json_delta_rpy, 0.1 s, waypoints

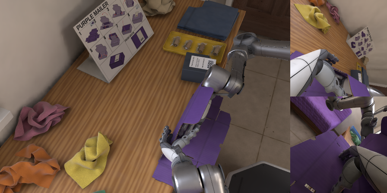R 489 55 794, 25 4 -97, -1 100 4, 104, tips 9 -12 133, 25 114 134, 6 113 135, -12 113 131. L 500 186 941, -6 -99 -9, -81 -1 59, 104, tips 9 10 133, 24 -112 135, 6 -113 135, -11 -112 132. Base. Camera 364 771 1832, 27 -58 -77, -91 -42 -1

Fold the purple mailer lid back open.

{"right": {"position": {"x": 0.2, "y": -1.0, "z": -11.6}, "rotation": {"roll": 0.4, "pitch": 1.1, "yaw": -0.1}, "grip": 0.90, "thumb": {"thumb_x": 1.0, "thumb_y": 7.5, "thumb_z": 2.0}, "index": {"index_x": 2.1, "index_y": -8.0, "index_z": 2.5}, "middle": {"middle_x": -0.9, "middle_y": 0.2, "middle_z": -0.1}, "ring": {"ring_x": 0.2, "ring_y": -0.3, "ring_z": 0.2}}, "left": {"position": {"x": 1.7, "y": -0.2, "z": 0.1}, "rotation": {"roll": -0.1, "pitch": 0.5, "yaw": -0.2}, "thumb": {"thumb_x": -0.2, "thumb_y": -0.2, "thumb_z": 0.0}, "index": {"index_x": -0.1, "index_y": -0.1, "index_z": 0.3}, "middle": {"middle_x": 0.0, "middle_y": 0.7, "middle_z": 0.0}, "ring": {"ring_x": 0.1, "ring_y": 2.9, "ring_z": 0.1}}}
